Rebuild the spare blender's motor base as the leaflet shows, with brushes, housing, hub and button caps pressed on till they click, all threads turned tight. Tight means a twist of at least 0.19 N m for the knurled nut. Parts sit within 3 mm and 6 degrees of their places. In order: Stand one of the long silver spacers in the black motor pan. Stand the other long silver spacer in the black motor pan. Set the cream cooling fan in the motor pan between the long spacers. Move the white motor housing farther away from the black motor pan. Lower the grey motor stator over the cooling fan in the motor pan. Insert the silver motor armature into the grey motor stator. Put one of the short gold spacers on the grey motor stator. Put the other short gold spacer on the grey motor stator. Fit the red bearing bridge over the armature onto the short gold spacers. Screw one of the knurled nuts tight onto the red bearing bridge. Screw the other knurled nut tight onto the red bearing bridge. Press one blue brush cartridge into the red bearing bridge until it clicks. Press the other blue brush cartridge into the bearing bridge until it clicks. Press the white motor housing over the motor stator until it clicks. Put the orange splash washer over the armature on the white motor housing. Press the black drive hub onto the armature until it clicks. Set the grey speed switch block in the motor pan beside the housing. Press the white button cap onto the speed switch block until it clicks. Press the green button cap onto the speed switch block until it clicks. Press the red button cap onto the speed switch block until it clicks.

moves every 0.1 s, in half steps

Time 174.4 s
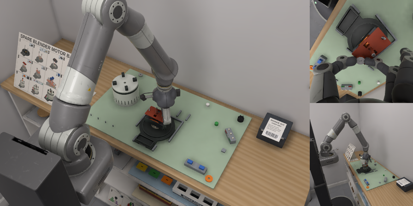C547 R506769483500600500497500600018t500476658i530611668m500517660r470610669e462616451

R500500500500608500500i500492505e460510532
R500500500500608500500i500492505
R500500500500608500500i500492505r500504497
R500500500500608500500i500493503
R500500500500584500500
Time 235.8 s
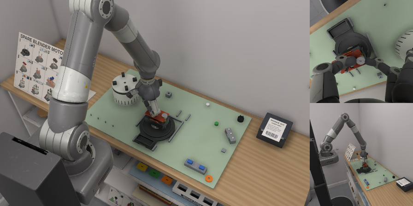C547 R489768493500600500453500588021t500475657i530622659m500519659r470622659e454615454

R500500500500524500500i500492506m500490494r500493506e486502507
R500500500500570500500t500509497i500492506m500488495r500492506
R500500500500600500500i500492506r500492506
R500498500500608500500i500492505r500492506
R500500500500608500500i500492505r500492505
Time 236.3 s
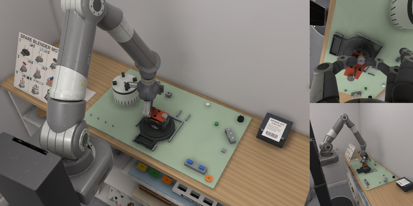C547 R489768493500600500527500596019t500477658i530609668m500519659r470611668e447617458

R501500502499610498500i500492505r500492505e453516528
R501500502499610498500i500492505
R501500502500608500500t500508496i500492505r500494503
R503500501500584500500i500492504r500495503e463518520
R501500502500538500500
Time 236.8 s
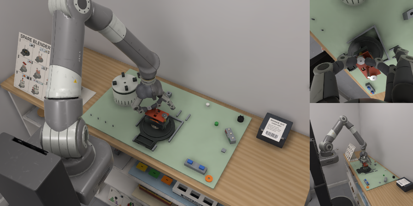C547 R489768493500600500592501538018t500477657i530598675m500518659r470601674e436621465

R501500502r500496502
Ri500498501r500498501
hold
R503500501499524498500t500504498m500494497
R502500499499568498500t500499500i500501500m500499500r500501500
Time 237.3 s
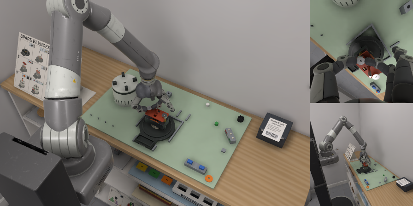C547 R489768493500600500597500523019t500477657i530595676m500519659r470599675e434622465

R500500500500570500500t500499500m500501500
R501500502500530500500t500498500m500503500
R502502499500476500500t500496500m500504500
R501500497500426500500
R500500500500400500500t500497500m500502500e537480480
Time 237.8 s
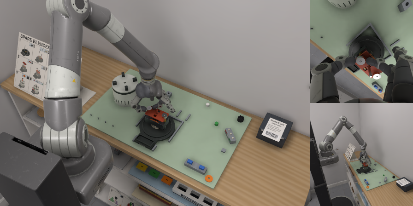C547 R489768493500600500594500535027t500473657i530597676m500523660r470600675e434622465

R501500502500394500500t500499500i500503498m500502500r500503498
R498500501500394500500i500512493r500510494
R500498500500394500500i500520488r500516489
R500498500500394500500i500516490m500501500r500517488
R500500500498394501500i500514490r500514489
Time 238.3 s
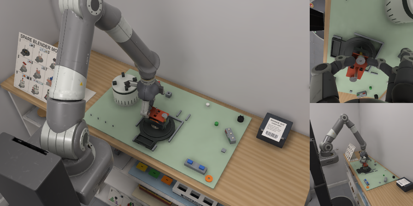C547 R489768493500600500518500598030t500472657i530615665m500525660r470616664e446617459

R498500501498396501500i500510492r500510492
R498500501501396502500e534492481
R499500498501420502500i500504496r500503497
R499500498500462500500
Ri500502498
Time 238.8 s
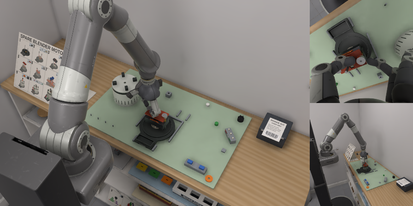C547 R488769493500600500452500588030t500472657i530621660m500525660r470624657e453616455

Ri500505496
hold
Rt500505500i500502498m500495500
R500500500500500500500
Rm500495500
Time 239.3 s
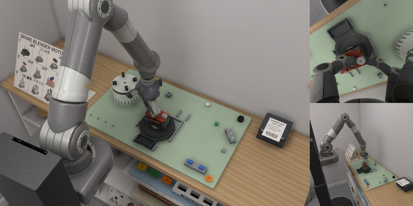C547 R488769493500600500453500588023t500475658i530625657m500521660r470624657e453616455

Rt500499500m500495500
Rm500499500
Rt500502499i500498502m500496498r500498502
Rt500506497i500493506m500492495r500494505
Rt500504498i500493506m500494496r500493506
R500500500500526500500t500504499i500492506m500494498r500492506
R502498499500570500500i500492506r500492506
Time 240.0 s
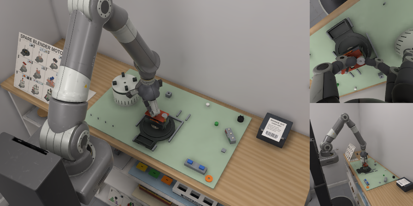C547 R488769493500600500455500589020t500476657i530619662m500519659r470619662e452616455

R502498499500600500500i500492506r500492506
R500500500500608500500t500504498i500492505m500492496r500492505
R502500499500608500500t500505498i500492505m500491496r500492505
R502500499500608500500t500506497i500492505m500490495r500492505
R500500500500608500500t500507497i500492505m500489494r500492505e452518526
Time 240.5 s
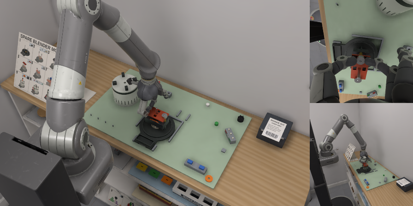C547 R489768493500600500556500583019t500476657i530606671m500518660r470606671e443618461

R500500500499608498500t500508497i500493504m500488494r500492504
R500498500499584498500i500496502r500493503
R500498500500538500500t500509497i500498501m500487494r500495502
R501500502500508500500i500498501r500497502
R501500502t500507497i500498501m500489495r500498501
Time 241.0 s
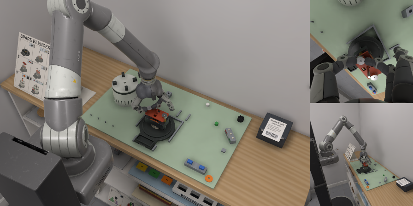C547 R489768493500600500593500537018t500477657i530599675m500518660r470596676e435622465

Rm500488494
R501500502500522500500t500504498i500499500m500493497
R500500500500568500500t500501500i500501499m500499500r500501499
R500500500500570500500t500499500m500501500
R501500502500530500500t500497500m500503500
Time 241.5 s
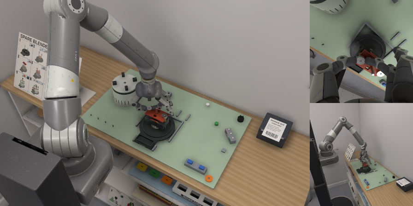C547 R489768493500600500600500506020t500476658i530598675m500519661r470596675e431624467

R501500502500476500500t500496500i500501500m500503499
R500500500500428500500t500496500m500503499
R500500500500400500500i500502500m500504500r500502500
R500500500500392500500t500499500i500513492r500515492e541482478
R500500500500394500500t500501500i500518488r500520489
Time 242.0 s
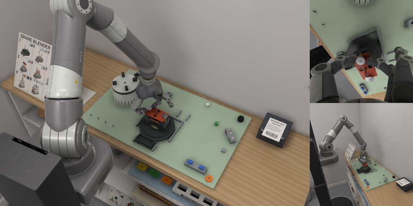C547 R489768493500600500585500553029t500472658i530601674m500524660r470598675e438620463

R498500501500394500500t500501500i500516488r500519488
R500498500500394500500i500513490m500501500r500514490
R500500500498394501500i500509493
R498500501498396501500r500505496
R498500501501396502500i500502498r500505496e535492481
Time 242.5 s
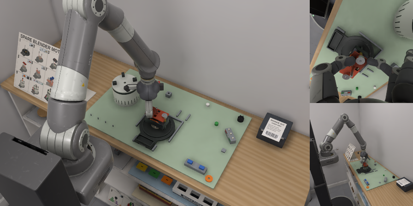C547 R489768494500600499498501600030t500472658i530623658m500525660r470621661e450616457

R499500498501420502500
R501500497500462500500i500501499
R500500500i500503497r500502498
Ri500505496
hold
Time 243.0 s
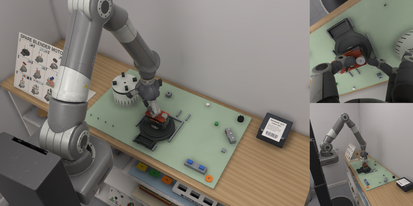C547 R488769493500600500452500588030t500472658i530622659m500525660r470623659e453616455

Rt500505500i500502498m500495500r500502498
hold
Rm500495500
Rt500498500m500495500
Rt500499500m500499500
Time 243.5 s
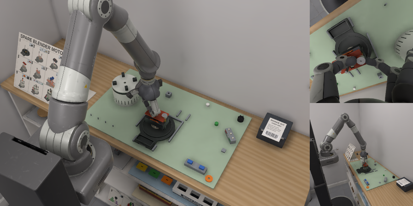C547 R489768493500600500453500588022t500475658i530624657m500520660r470622659e453616455

Rt500502498i500498501m500495497r500501499
Rt500507497i500493506m500491495r500498502
Rt500509496i500492506m500488494r500494505
R500498500500524500500i500492506r500492507
R500498500500570500500t500509497i500492506m500488495r500491506
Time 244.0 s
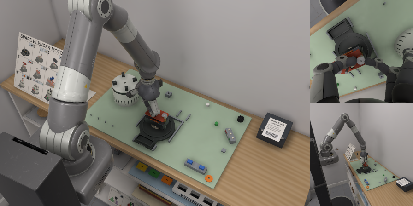C547 R489769493500600500455500589019t500476657i530617663m500518659r470618663e452616455

R500500500500600500500t500507497i500492505m500489495r500493505
R501500502500608500500t500508496i500492505m500488494r500493505
R501500502500608500500i500492505r500492505
R500498500499608498500i500492505r500496503
R500498500499608498500i500492505r500499500e450518527
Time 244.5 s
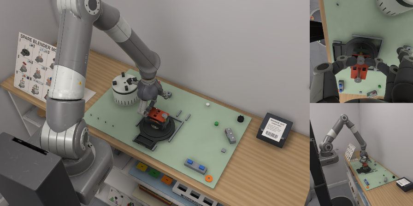C547 R489768493500600500556500583018t500476657i530604671m500518659r470605672e442618461

R500500500500608500500i500491504r500499500
R501498502500584500500t500508497i500493503r500501499
R501500502500540500500
hold
hold
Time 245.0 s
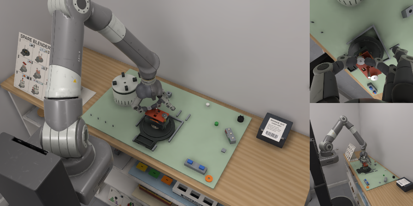C547 R489769493499600500593501536018t500477657i530595676m500518659r470602674e435622465

R502500499499544498500t500506498m500491496r500505497
R502500499499582498500t500502499m500497499r500501499e459522522
R501500502500554500500t500499500m500501500r500499500
R501500502500502500500t500498500m500502500
R502500499500450500500t500496500m500502500r500502499
